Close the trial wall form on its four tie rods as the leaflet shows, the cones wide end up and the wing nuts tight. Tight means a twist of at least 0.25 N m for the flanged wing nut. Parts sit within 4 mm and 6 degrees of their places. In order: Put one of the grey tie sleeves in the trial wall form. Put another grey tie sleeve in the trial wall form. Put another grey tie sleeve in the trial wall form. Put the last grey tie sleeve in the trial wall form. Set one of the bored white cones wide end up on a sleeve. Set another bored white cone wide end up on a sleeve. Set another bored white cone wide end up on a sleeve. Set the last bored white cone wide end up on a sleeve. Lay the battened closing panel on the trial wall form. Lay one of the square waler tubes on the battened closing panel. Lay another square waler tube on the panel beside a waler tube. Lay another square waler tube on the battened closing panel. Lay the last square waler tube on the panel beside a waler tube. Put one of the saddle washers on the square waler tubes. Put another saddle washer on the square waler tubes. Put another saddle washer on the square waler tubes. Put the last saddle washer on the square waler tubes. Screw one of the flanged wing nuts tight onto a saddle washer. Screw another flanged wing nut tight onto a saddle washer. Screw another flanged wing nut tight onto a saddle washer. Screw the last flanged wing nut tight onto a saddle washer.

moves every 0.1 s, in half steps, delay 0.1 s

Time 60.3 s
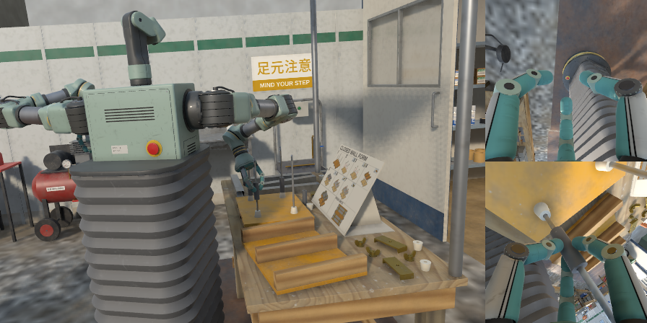C512 R505607609532584456550446432016t500487644i514509647m485511647e534527593 L339556628500600500572500569041t500528646i525486647m475486647e290513580

R500552497t500501500i489494494m511493494
R500532497i496498498m504498498
Rt500499500i501500500m499500500
Rt500498500i502501500m498501500
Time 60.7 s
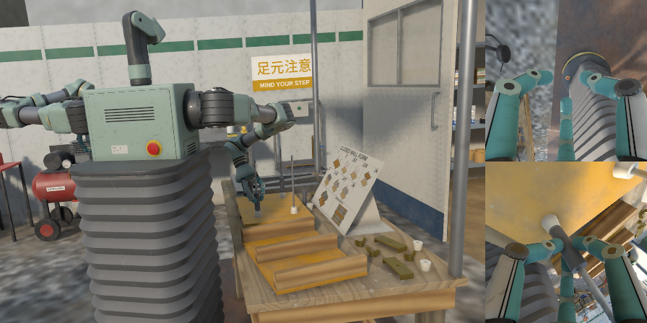C512 R505617609532584456550446432017t500487644i514510647m484511647e532534593 L339556628500600499572500569041t500528646i525486647m475486647e290513580

Rt500496501i503501500m497501500
Rt500495500i503502499m497501499
Rt500488501i508504499m493503499
Rt500490502m494502500
